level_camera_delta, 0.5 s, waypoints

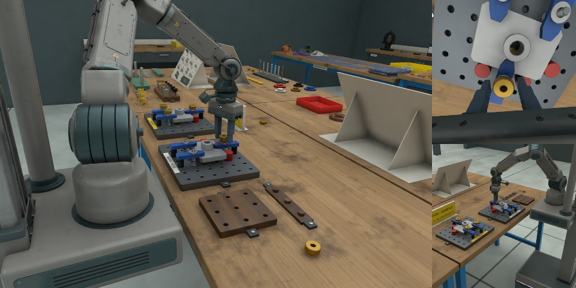R 38 372 952, 0 100 1, -72 -1 70, 42. Base. Camera 460, 1 39 92, 100 -3 0

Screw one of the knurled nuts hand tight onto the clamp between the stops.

R501501500500371499500 B500500500
